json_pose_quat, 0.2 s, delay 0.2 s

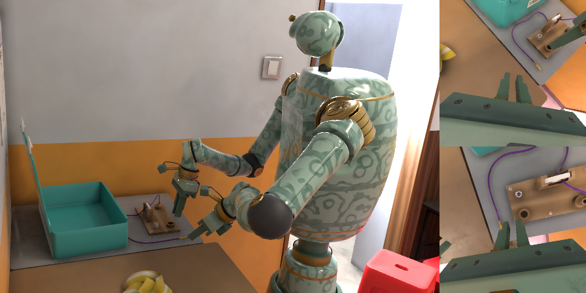R 442 -71 77, 19 7 -98, 34 -94 0, 14. L 386 79 80, 58 -34 -74, -50 -86 0, 14. Base. Camera 440 1208 695, -9 -95 -29, -99 6 9
{"right": {"position": [0.442, -0.071, 0.077], "rotation": [0.016, -0.980, -0.170, -0.101], "gripper": 0.014}, "left": {"position": [0.386, 0.079, 0.080], "rotation": [0.096, 0.901, -0.242, 0.348], "gripper": 0.014}, "base": [0.000, 0.000, 0.000]}

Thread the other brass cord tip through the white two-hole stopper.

{"right": {"position": [0.435, -0.029, 0.053], "rotation": [0.001, -0.985, -0.171, -0.002]}}
